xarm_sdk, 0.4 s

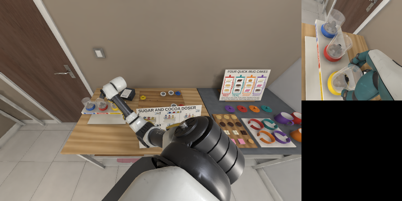R 575 -263 215, 0 0 -100, 100 4 0, 51, tips 14 14 124, 24 80 126, 6 80 125, -9 40 59, -21 40 54. Base. Head -49 47. Camera 44 -64 757, 45 -51 -73, -75 -66 0
arm.set_servo_cartesian([575.1, -262.6, 215.0, -179.9, -0.2, 92.4])
arm.set_gripper_position(449)
arm.move_thumb(14.3, 14.2, 124.3)
arm.move_index(24.4, 79.8, 125.6)
arm.move_middle(6.4, 80.0, 125.4)
arm.move_ring(-9.5, 39.9, 59.4)
arm.move_little(-21.0, 39.8, 54.0)
base.move(0.0, 0.0, 0.0)
head.move(-48.9, 46.8)

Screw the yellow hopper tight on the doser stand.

arm.set_servo_cartesian([575.7, -262.4, 214.8, -180.1, 0.0, 37.1])
arm.set_gripper_position(320)
arm.move_thumb(16.4, 31.4, 121.3)
arm.move_index(23.3, 71.8, 124.3)
arm.move_middle(6.5, 70.9, 123.3)
arm.move_ring(-10.4, 41.6, 56.8)
arm.move_little(-21.3, 41.6, 50.8)
base.move(-0.1, -0.1, 0.0)
